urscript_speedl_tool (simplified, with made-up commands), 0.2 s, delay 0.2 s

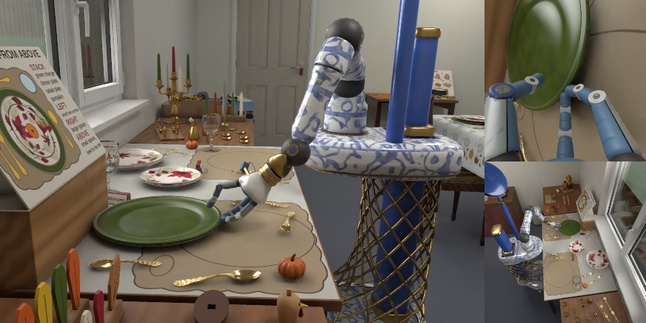R -40 426 1066, -71 70 2, 70 71 -2, 25, tips 0 -45 147, 5 5 146, -8 5 146. Base. Camera 457, 0 25 97, 100 -2 0

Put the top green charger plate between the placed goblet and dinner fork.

speedl(in_tool([-0.002, -0.025, -0.003, 0.45, 0.00, -0.01]), a=5)
rq_move(208)
set_thumb([0.000, 0.000, 0.000])
set_index([-0.004, -0.007, -0.006])
set_middle([0.000, 0.000, 0.000])
set_base([0.000, 0.000, 0.00])
